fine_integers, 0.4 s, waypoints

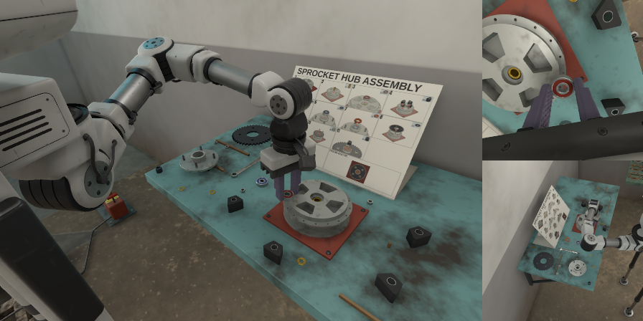R 521 -282 98, 0 1 -100, -83 55 0, 30. Base. Camera 75 -438 500, 71 44 -55, 47 -88 -9
52101,-28187,9819,-14827,27680,77,3044,0,0,0

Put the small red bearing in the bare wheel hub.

56894,-33335,9219,-15025,27576,58,40,8,33,5
